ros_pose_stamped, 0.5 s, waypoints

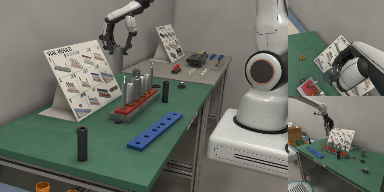R 621 -68 279, 2 1 -100, 91 41 2, 34, tips 22 38 176, 30 93 178, 5 94 178, -17 88 173, -39 90 155. Base. Camera 31 1015 480, 38 -88 -30, -91 -41 5
pose: {position: {x: 0.6207, y: -0.0684, z: 0.2793}, orientation: {x: 0.543, y: 0.840, z: 0.009, w: 0.005}}
gripper: {position: 0.0341}
thumb: {thumb_x: 0.0219, thumb_y: 0.0384, thumb_z: 0.1761}
index: {index_x: 0.0302, index_y: 0.0930, index_z: 0.1784}
middle: {middle_x: 0.0053, middle_y: 0.0945, middle_z: 0.1782}
ring: {ring_x: -0.0174, ring_y: 0.0879, ring_z: 0.1725}
little: {little_x: -0.0393, little_y: 0.0899, little_z: 0.1546}
base: {forward: 0.0000, left: 0.0000, turn_left: 0.000}

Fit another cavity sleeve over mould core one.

pose: {position: {x: 0.5856, y: -0.1205, z: 0.2312}, orientation: {x: 0.543, y: 0.840, z: 0.002, w: 0.001}}
gripper: {position: 0.0187}
thumb: {thumb_x: 0.0244, thumb_y: 0.0645, thumb_z: 0.1684}
index: {index_x: 0.0293, index_y: 0.0757, index_z: 0.1734}
middle: {middle_x: 0.0062, middle_y: 0.0851, middle_z: 0.1749}
